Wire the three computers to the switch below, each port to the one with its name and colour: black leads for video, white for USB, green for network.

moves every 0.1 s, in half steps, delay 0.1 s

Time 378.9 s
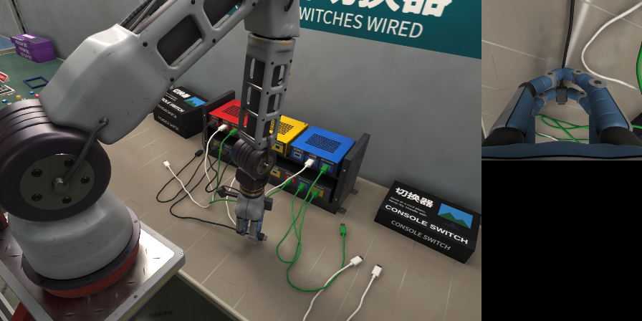C536 R506654388500600500529500596000t518497647i518506646m482514645r482485645e506500389

R516418520500466500500
R520436528500464500500
R524450533500464500500
R527462535500464500500
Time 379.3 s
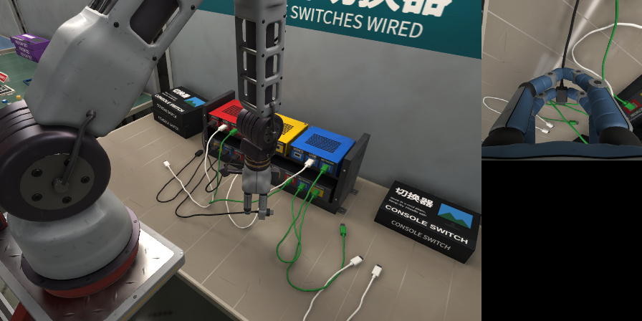C536 R510638393500600500505500600000t518497646i518506646m482514645r482485645e496484382

R527470535500464500500
R528474538500464500500
R525476538500462500500
R526478536500462500500
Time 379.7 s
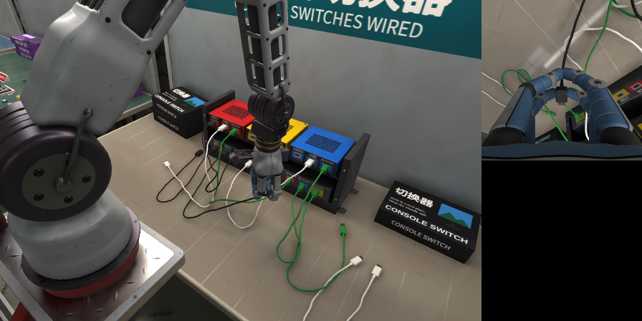C536 R516631401500600500477500597000t518497646i518506646m482514645r482485645e492480381

R529478536501464498500
R528476538501464498500
R528476538500464500500
R528478538500464500500
